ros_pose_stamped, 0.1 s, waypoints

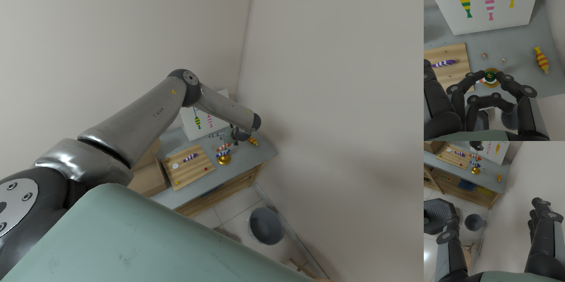R 414 -467 548, 50 58 -65, 87 -35 35, 126, tips 0 -75 145, 23 74 147, 0 74 147, -23 74 147. L 654 147 244, 46 36 -81, 60 -80 -2, 17, tips 0 11 145, 23 -104 128, 0 -24 147, -23 22 98. Base. Head 23 52. Camera 124 26 887, 57 24 -78, 39 -92 0
right_pose: {position: {x: 0.4135, y: -0.4673, z: 0.5483}, orientation: {x: -0.713, y: -0.563, z: -0.410, w: 0.079}}
right_gripper: {position: 0.1261}
right_thumb: {thumb_x: 0.0000, thumb_y: -0.0753, thumb_z: 0.1451}
right_index: {index_x: 0.0230, index_y: 0.0736, index_z: 0.1467}
right_middle: {middle_x: 0.0000, middle_y: 0.0736, middle_z: 0.1467}
right_ring: {ring_x: -0.0230, ring_y: 0.0736, ring_z: 0.1467}
left_pose: {position: {x: 0.6544, y: 0.1472, z: 0.2439}, orientation: {x: -0.903, y: -0.300, z: -0.289, w: 0.106}}
left_gripper: {position: 0.0173}
left_thumb: {thumb_x: 0.0000, thumb_y: 0.0108, thumb_z: 0.1446}
left_index: {index_x: 0.0230, index_y: -0.1037, index_z: 0.1280}
left_middle: {middle_x: 0.0000, middle_y: -0.0242, middle_z: 0.1470}
left_ring: {ring_x: -0.0230, ring_y: 0.0218, ring_z: 0.0978}
base: {forward: 0.0000, left: 0.0000, turn_left: 0.000}
head: {pan: 0.399, tilt: 0.901}

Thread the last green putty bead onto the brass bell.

right_pose: {position: {x: 0.4135, y: -0.4669, z: 0.5485}, orientation: {x: -0.713, y: -0.564, z: -0.410, w: 0.079}}
left_pose: {position: {x: 0.6533, y: 0.1488, z: 0.2026}, orientation: {x: -0.894, y: -0.297, z: -0.314, w: 0.115}}
left_gripper: {position: 0.0029}
left_thumb: {thumb_x: 0.0000, thumb_y: 0.0077, thumb_z: 0.1432}
left_index: {index_x: 0.0230, index_y: -0.1040, index_z: 0.1285}
left_middle: {middle_x: 0.0000, middle_y: -0.0200, middle_z: 0.1459}
left_ring: {ring_x: -0.0230, ring_y: 0.0210, ring_z: 0.0984}
base: {forward: 0.0005, left: -0.0004, turn_left: 0.000}
head: {pan: 0.406, tilt: 0.897}
